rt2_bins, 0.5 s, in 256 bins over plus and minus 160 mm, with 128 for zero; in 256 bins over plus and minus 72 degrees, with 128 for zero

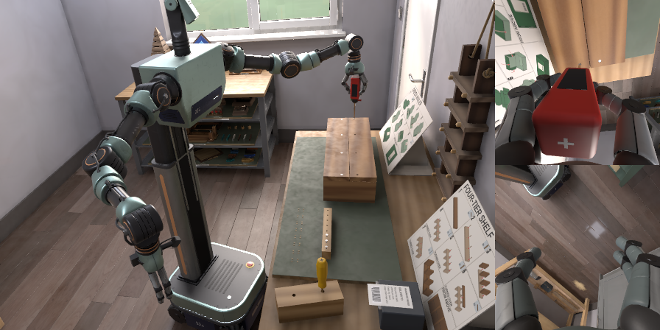R 331 -678 1025, -24 14 -96, 84 -47 -28, 112, tips 0 -65 146, 12 65 147, -12 64 147. L 557 624 1083, 6 -2 -100, -100 -1 -6, 35, tips 0 24 143, 12 -28 146, -12 -27 146. Base. Camera 953 -1195 1784, -43 75 -51, 89 44 -10

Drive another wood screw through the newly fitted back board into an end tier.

0 128 128 128 128 128 128 28 128 128 128 128 128 128 128 128 128 128 128 127 128 128 128 214 128 128 128 128 128 128 128 128 128 128 128 128
